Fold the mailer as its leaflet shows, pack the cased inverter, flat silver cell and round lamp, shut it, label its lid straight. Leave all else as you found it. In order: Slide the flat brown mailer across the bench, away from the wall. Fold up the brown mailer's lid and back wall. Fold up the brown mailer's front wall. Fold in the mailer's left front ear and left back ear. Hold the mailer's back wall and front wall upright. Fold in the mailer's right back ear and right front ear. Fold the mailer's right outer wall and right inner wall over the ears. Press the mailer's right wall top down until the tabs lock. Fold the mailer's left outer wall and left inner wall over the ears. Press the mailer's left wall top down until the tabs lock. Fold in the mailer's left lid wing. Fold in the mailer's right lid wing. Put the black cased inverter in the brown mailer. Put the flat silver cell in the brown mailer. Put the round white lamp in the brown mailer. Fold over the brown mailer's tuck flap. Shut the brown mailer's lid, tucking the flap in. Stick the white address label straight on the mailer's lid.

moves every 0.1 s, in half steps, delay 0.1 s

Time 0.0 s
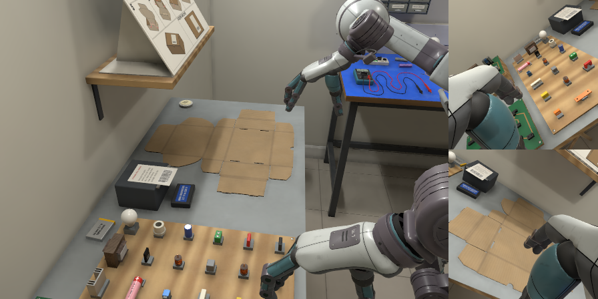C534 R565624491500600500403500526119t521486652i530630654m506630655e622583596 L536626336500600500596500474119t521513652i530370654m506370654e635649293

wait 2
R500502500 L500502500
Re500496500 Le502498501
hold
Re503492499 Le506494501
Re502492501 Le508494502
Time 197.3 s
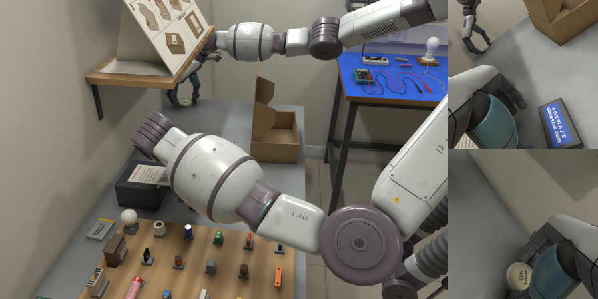C534 R459663587499600499409499460048t522522653i530592654m506590654e589598570 L472657443500600502489502401066t521485653i530399654m506399654e552612348

Li500499500
R500498500 L513500498500504500500t500504500i500496500m500496500
R500492500 L530498493500510500500t500508500i500492500m500492500
R500482500 L541498487500514500500t500511500i500490500m500490500
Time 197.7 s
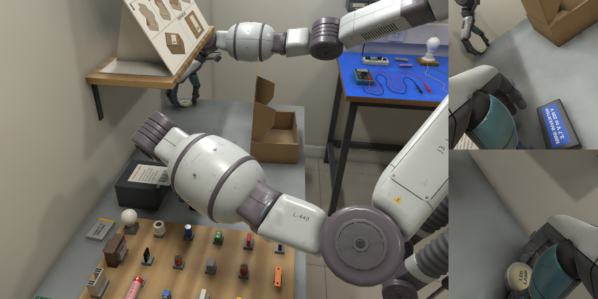C534 R459663587499600499409499460048t522522653i530592655m506590654e590599571 L475657443500600502486502401073t521489653i530395655m506395654e553612347

R503472499 L542498485500516500500t500511500i500489500m500489500
R504468500 L543498487501516498500t500511500i500489500m500489500
R504470500 L542496488499514497500t500510500i500491500m500490500
R503480502 L531498491499510497500m500494500
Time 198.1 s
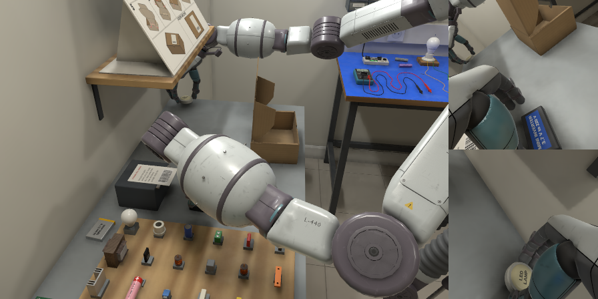C534 R460657587499600500409499460048t522522653i530592655m506590654e591598572 L483656440500600502477502403098t521501654i530383655m506383654e556612343

hold
hold
hold
R498500499
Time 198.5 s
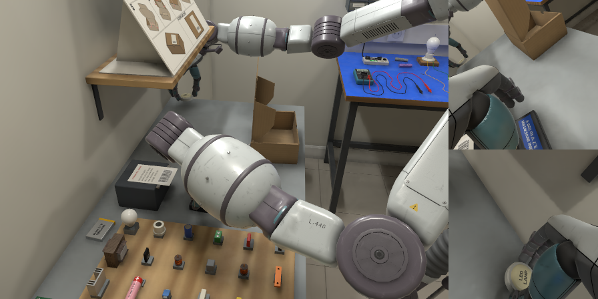C534 R460656587499600499409499460048t522522653i530592655m506590654e592598573 L486656440501600502474502404106t521506654i530379655m506379654e557611341

hold
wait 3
L502502501
hold
hold
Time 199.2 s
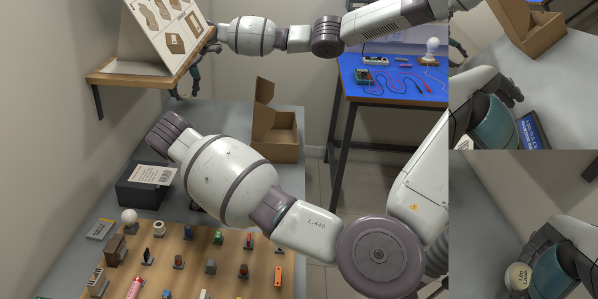C534 R460656587499600499409499460048t522522653i530592655m506590654e592598573 L486656440501600502474502404106t521506654i530379655m506379654e557611341

hold
L494526499
L489550498499500502500i500502500m500502500
L494550499t500496500i500505500m500505500
L496526500i500505500
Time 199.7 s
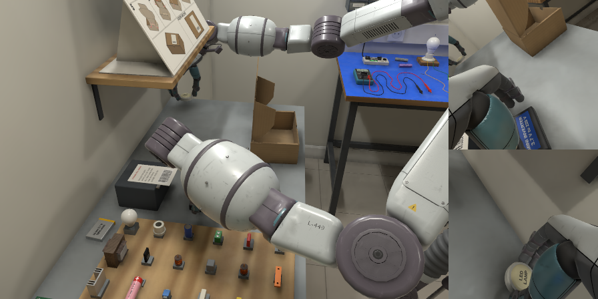C534 R460656587499600499409499460048t522522653i530592655m506590654e592598573 L485661440501600501474502404106t521506654i530380655m506379654e557613343

L500508500m500504500
Lt500497500
Li500503500
Lt500492501i500507501m500503500
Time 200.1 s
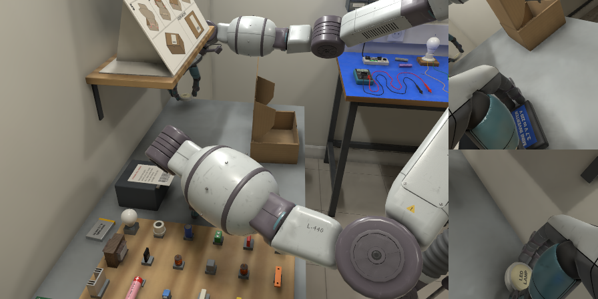C534 R460655587499600499409499460048t522522653i530592655m506590654e592598573 L484664440500600501474501404097t521501654i530384655m506384654e558614343

L500502500t501487501i499510501m500506500
Lt501487501i499509501
Lt501488500i500507500m500505500
Lt500490500i500506500m500504500
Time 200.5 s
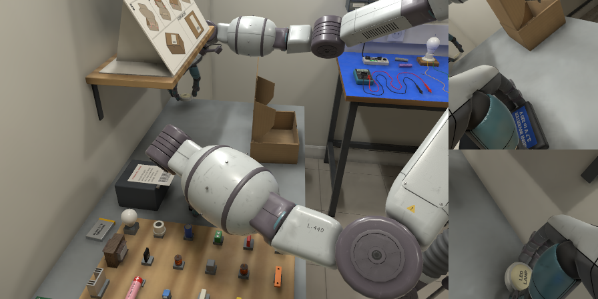C534 R460656587499600499409499460048t522522653i530592655m506590654e592598573 L484664439500600501474501404082t521494654i529393656m506390654e558614343

Lt500490500i500507500
L502508501t501489500i500508500m500504500
Rm500496499 L500510500
L500512500t501488500
Li500509500
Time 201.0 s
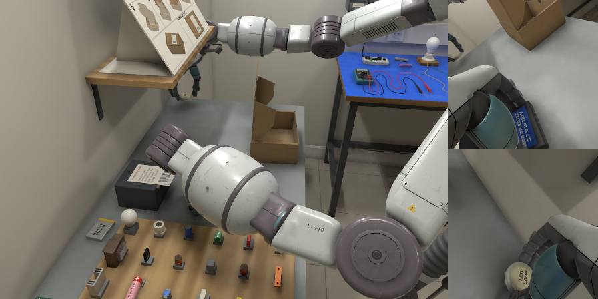C534 R460655587499600499409499460048t522522653i530592655m506590654e592598573 L484664440500600501474501404080t521493654i530393655m506392655e558614343

hold
R498500499 L500510500
L500504500
L500496500
L502476501
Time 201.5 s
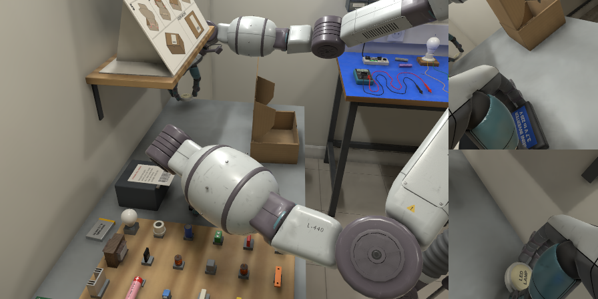C534 R460656587499600499409499460048t522522654i530592655m506590654e592598573 L484664440500600501474501404080t521493654i530394655m506393655e558614343

L504458500
L503464499
L501484498
hold
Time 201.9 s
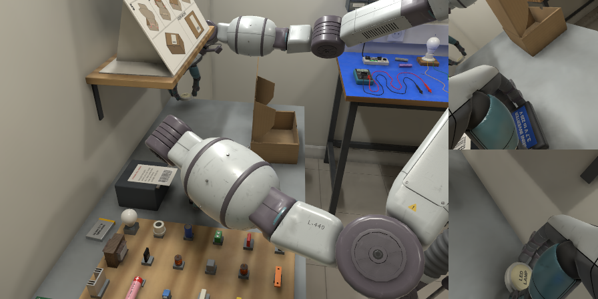C534 R460655587499600499409499460048t522522654i530592655m506590654e592598573 L485658440500600501474501404080t521493654i530393655m506393655e557612342

hold
hold
hold
L520488503503496499500
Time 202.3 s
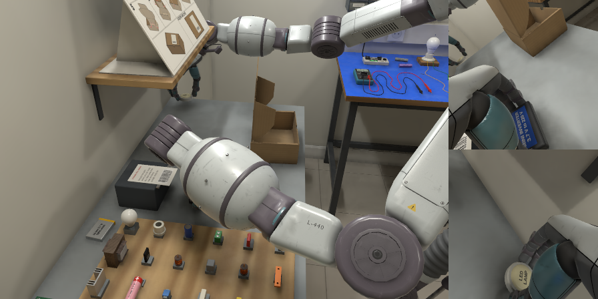C534 R460656587499600499409499460048t522522654i530592655m506590654e592598573 L485658440500600501474501404080t521493654i530393655m506393655e557612342

L542478504505492499500
L569472509507486497500
L588472516509482496500
L600474521512476496500
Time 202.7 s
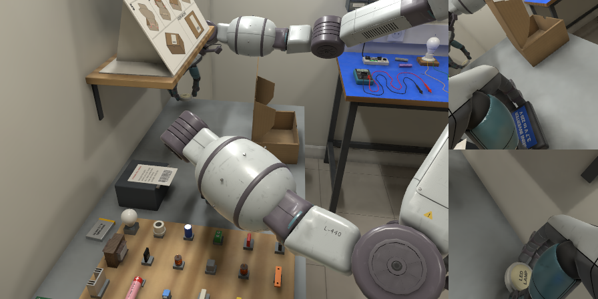C534 R460656587499600499409499460048t522522654i530592655m506590654e592598573 L495654441501600505481505402080t521493654i530393655m506393655e562612337

L602478525514476497500
L601478526513478498500
L602478529511482502500
L604478533508486507500
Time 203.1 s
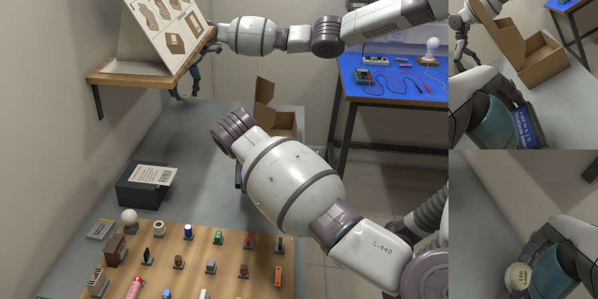C534 R460655587499600499409499460048t522522654i530592655m506590654e592598573 L518648448500599514499514401080t521493654i530394655m506393655e578612324

L605476536504490509500
L603474539500494512500
L600476544496496514500
L591478555495490511500e526554539
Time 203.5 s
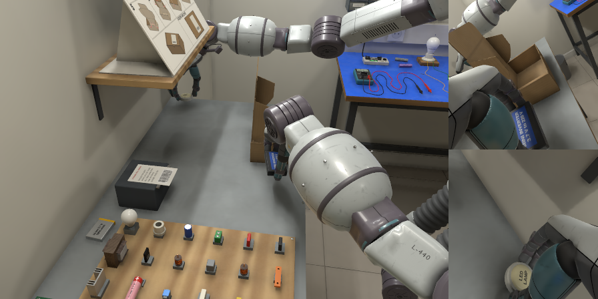C534 R460655587499600499409499460048t522522654i530592655m506590654e592598573 L539643456490599513503514401080t521493654i530394655m506393655e586615321

L580478565495482504500e523580570
L562480575495472497500
L546482582494466491500
L530486589494462487500
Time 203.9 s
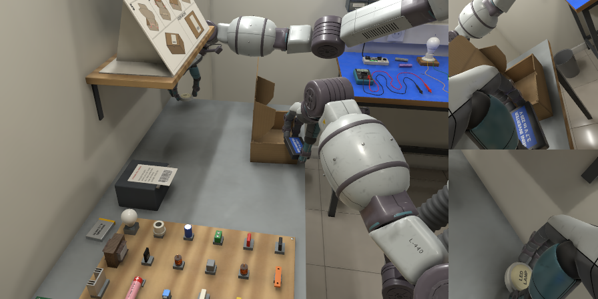C534 R460655587499600499409499460048t522522654i530592655m506590654e592598573 L551640468488599509518511402080t521493654i530394655m506393655e589628334

L518490590494460487500
L505496592496462488500
L492502594497468489500
L474512592498476492500e494534625
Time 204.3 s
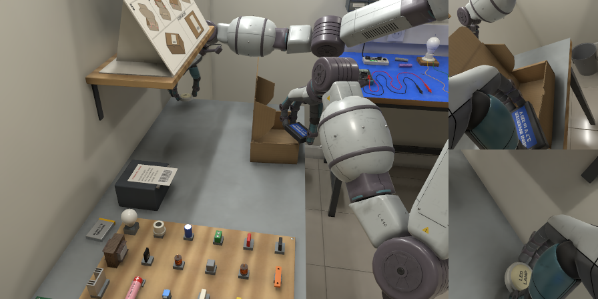C534 R460656587499600499409499460048t522522654i530592655m506590654e592598573 L554639487496600503545504411080t521493654i530394655m506393655e588644364

L463522585497486498500
L467532562493496512500
L474538538489504522500
L476548516494502517500
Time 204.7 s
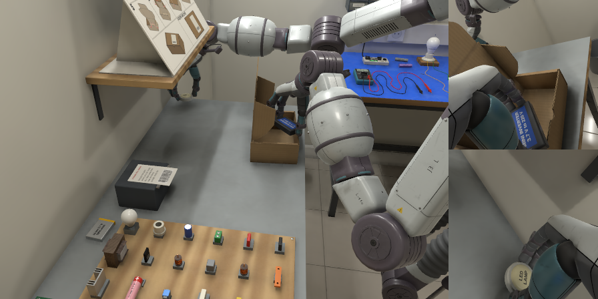C534 R460656587499600499409499460048t522522654i530592655m506590654e592598573 L548644502494600498552501415080t521493654i530393655m506393655e585649385

L472552504504498505500
L471560498508498491500
L473558498510498483500t501487499i499510499m500503499
L484552500507500485500
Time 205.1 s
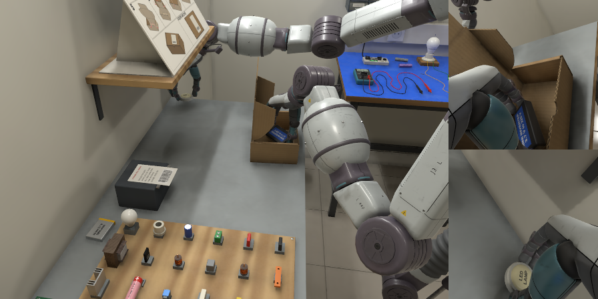C534 R460655587499600499409499460048t522522654i530592655m506590654e592598573 L542656503496600500553502415079t521493654i530393655m506394654e588649381

L494544499504500493500
L498532499
L499526497500498500500t501490500i500507500m500502500
L499520497t500496500i500501500m500502500
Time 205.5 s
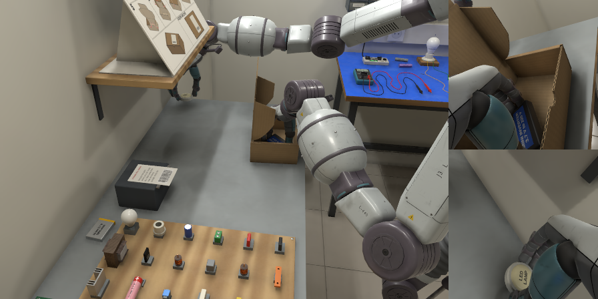C534 R460655587499600499409499460048t522522654i530592655m506590654e592598573 L541663504499600502553502415079t522494653i530394655m506393654e590649380

Lt500499500i500499500m500501500
Lt500500501i500499500m500501500
Lt500501500i500499500m500499500
Li500499500
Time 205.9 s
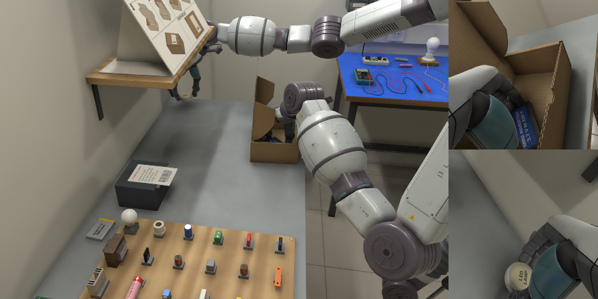C534 R460656587499600499409499460048t522522654i530592655m506590654e592598573 L541664503499600501554501416081t522494653i530392655m506392654e590649380

Lt499504500i500497500m500497500
Lt499508500i500492500m500492500
Lt499509500m500492501
Lt499508500i500496500m500495501
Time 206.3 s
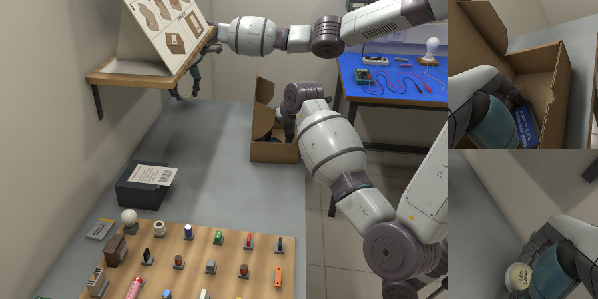C534 R460656587499600499409499460048t522522654i530592655m506590654e592598573 L541664503500600501554501416090t522497654i530387655m506387654e590650380

L500500500t500506499m500499500
L500482500t500501500
L501456498t500498500i500502500m500501500
L508422498497504501500t500491501i500505500m500503500
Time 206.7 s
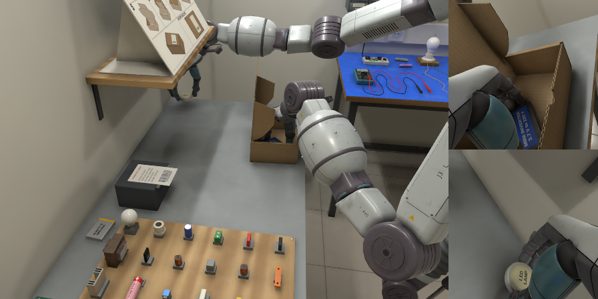C534 R460656587499600499409499460048t522522654i530592655m506590654e592598573 L541662503499600501554502416099t521503653i530385655m506384654e590650380

L519402495492510502500t501486501i500508500m500505500
L529402492486518503500t500499500i500501500m500503500
L534416486482524506500t500500499i499500500m500502500
L531440472484526504500t500501499i500501500m500501500
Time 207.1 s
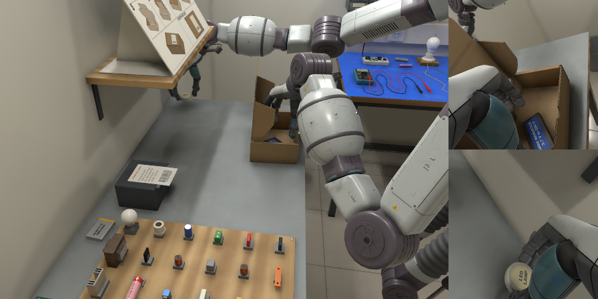C534 R460655587499600499409499460048t522522654i530592655m506590654e592598573 L545643502497600496546498411085t521495654i530390655m506388654e581647385

L526456457488528504500t500493500i500506500m500503500
L520468433493532503500t500499500i501500500m500501500
L516470412500538504500i500498500
L512476395502540504500
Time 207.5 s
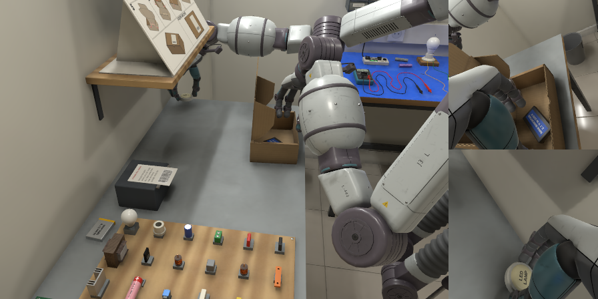C534 R460656587499600499409499460048t522522654i530592655m506590654e592598573 L550634491491599490527493404081t522493653i530392655m506390654e573642381

L506482389505538503500
L490488393505534503500
L470490400506528506500
L447492407503520507500e515432378
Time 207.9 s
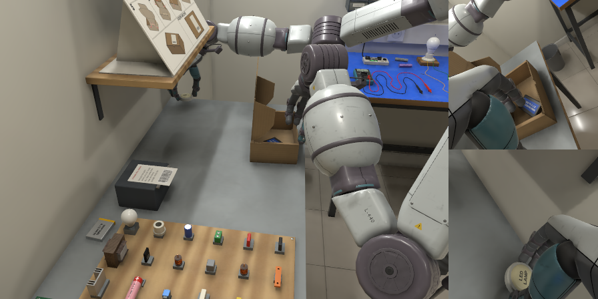C534 R460655587499600499409499460048t522522654i530592655m506590654e592598573 L550630470485599498501498400084t521494653i530390655m506390654e574632353

L431494414502514508500e514432396
L417494421502510508500e509438416
L410496429501506510500e505444433
L403498436499500509500e501454452
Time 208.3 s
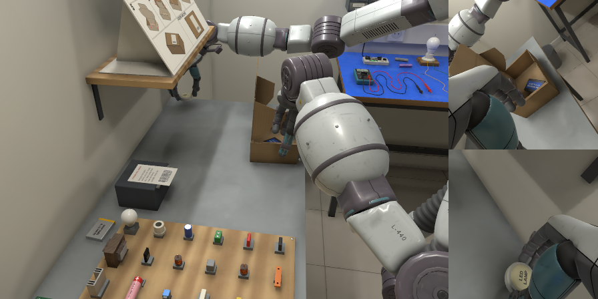C534 R460656587499600499409499460048t522522654i530592655m506590654e592598573 L535629453479598502491500400084t521494653i530390655m506390654e577619331

L399498443498498511500e497462466
L397498449500496512500
L395500453500496512500
L394500455499494509500
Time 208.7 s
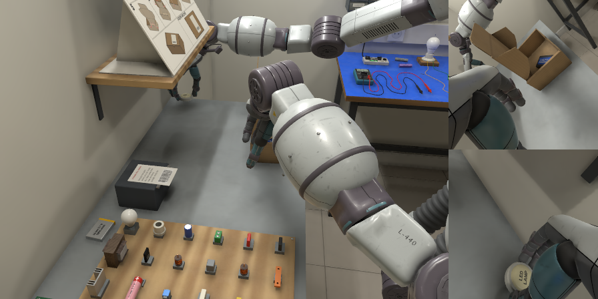C534 R460656587499600499409499460048t522522654i530592655m506590654e592598573 L511628440471596501493499400084t521494653i530390655m506390654e576609322

L394500455499494509500
L393502456499496509500
L393502456e477494512
L394504459500498504500
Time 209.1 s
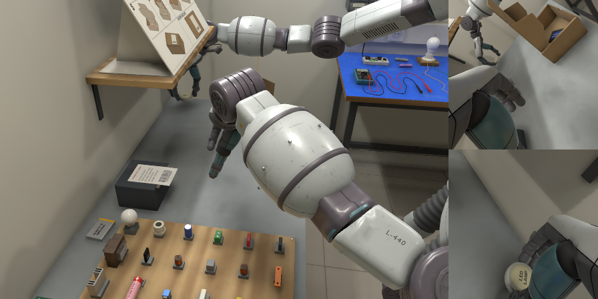C534 R460656587499600499409499460048t522522654i530592655m506590654e592598573 L492628432467594500496499400084t521494653i530390655m506390654e573606322

L393504461
L390506461500500500500
L387508462499502497500
L388512465500504493500
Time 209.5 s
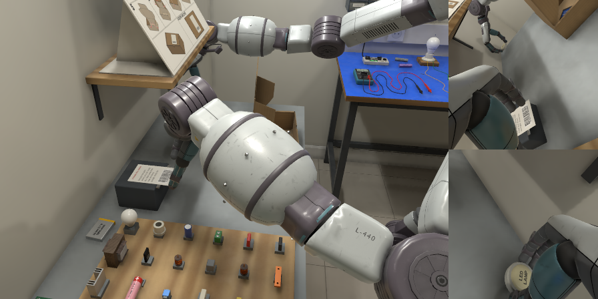C534 R460655587499600499409499460048t522522654i530592655m506590654e592598573 L469629423467594501496500400084t521494653i530390655m506390654e566605327

L389516468500506488500
L387522471501508487500
L389530475499510486500
L397544477499510486500
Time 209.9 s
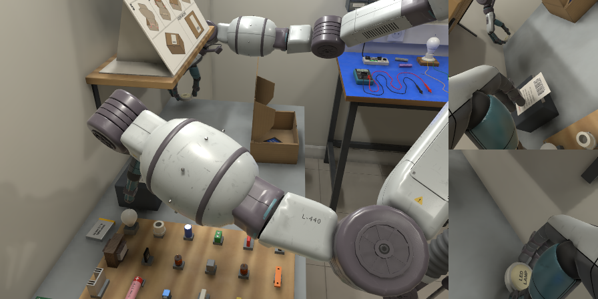C534 R460655587499600500409499460048t522522654i530592655m506590654e592598573 L446633417475597504490501400084t521494653i530390655m506390654e552604339

L406554481500508488500
L427564489498504492500
L445566495498502496500
L466558498498502499500
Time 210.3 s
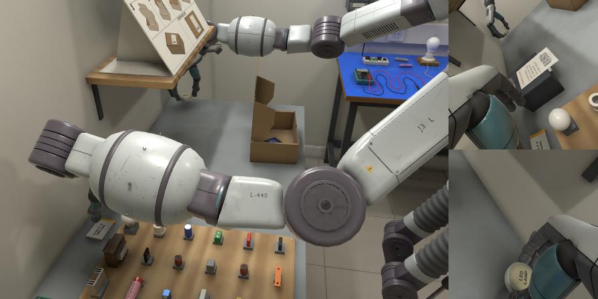C534 R460656587499600499409499460048t522522654i530592655m506590654e592598573 L429645413485599506485503401084t521494653i530390655m506390654e537599356

L479546499
L491526499
hold
hold
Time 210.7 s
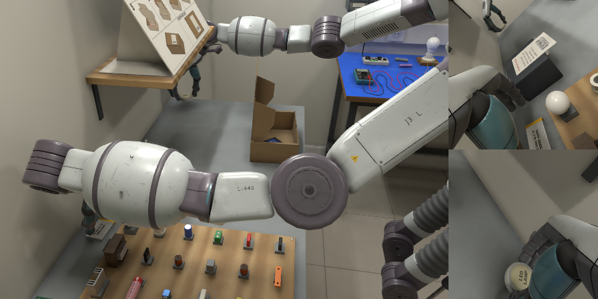C534 R460656587499600499409499460048t522522654i530592655m506590654e592598573 L425653413485599506484503401084t521494653i530390655m506390654e533598364

hold
L497522501
L493542500498502499500
L491554499
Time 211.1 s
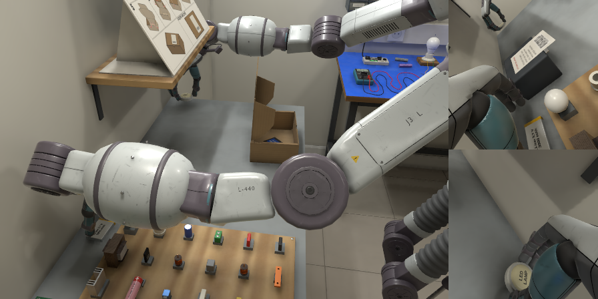C534 R460655587499600499409499460048t522522654i530592655m506590654e592598573 L425657413485599505484503401084t521494653i530390655m506390654e533599366

L491546499500502500500t500498500i500501500m500502500
L496534500t500495500i500504500m500505500
L499516502
L500504500t500499500i500501500m500501500
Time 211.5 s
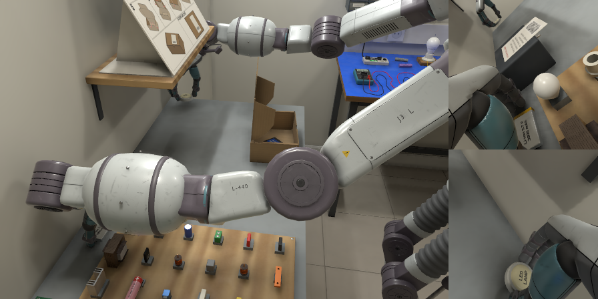C534 R460656587499600499409499460048t522522654i530592655m506590654e592598573 L424664413485599506483503402079t521492653i530392655m506393654e531599370

Lt500495500i500502500m500501500
Lt500492500i500505500m500502500
Lm500503500
L500502500t501491500i500506500m500504500
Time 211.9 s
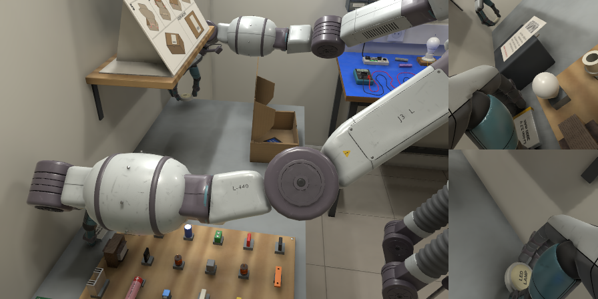C534 R460656587499600499409499460048t522522654i530592655m506590654e592598573 L424664413485599505483503402071t521487653i530396655m506395654e531599370

Lt501491500i500506500m500505500
Li500505500m500505500
L499504502499494497500m500504500
L499504502501484491500i500504500
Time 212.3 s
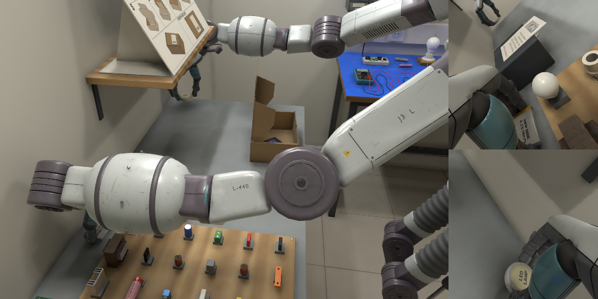C534 R460656587499600499409499460048t522522654i530592655m506590654e592598573 L424664413485599504484502401061t521482653i530401655m506400654e531599370

L499504502499476486500m500503500
L499504502499474486500t501496500i500502500
L497504501499472486500t502498500m500502500
L497504501498472485500i500501500
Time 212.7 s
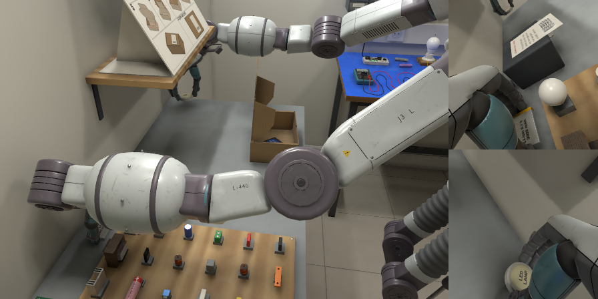C534 R460656587499600499409499460048t522522654i530592655m506590654e592598573 L424664413493600502499502400061t521482654i530401655m506400654e531599370

L498508499498478487500t501499500
L500514500499488495500i500500499m500501500
L500514500t500499500
L501514498t500497500m500502500
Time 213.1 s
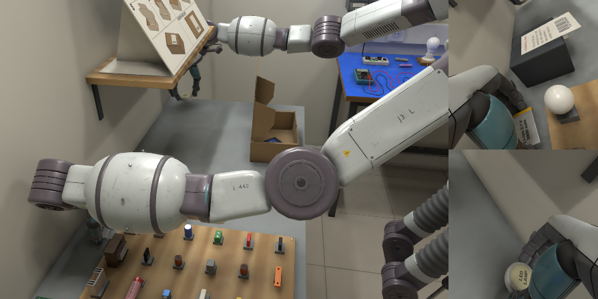C534 R461655587499600499409499460048t522522654i530592655m506590654e592598573 L424664413499600501512501401063t521484653i530401654m506399654e531599370

Lt501493499i500503500
Lt501490499i500505500m500504499
hold
Lt501490499i500505500
L500506500m500505500
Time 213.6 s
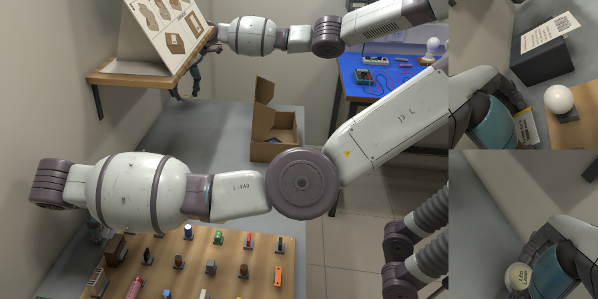C534 R461656587499600499409499460048t522522654i530592655m506590654e592598573 L424664413499600500512500401062t521483653i530402654m506400654e531599370

L500498500
L501480498
L503460499
L503446499
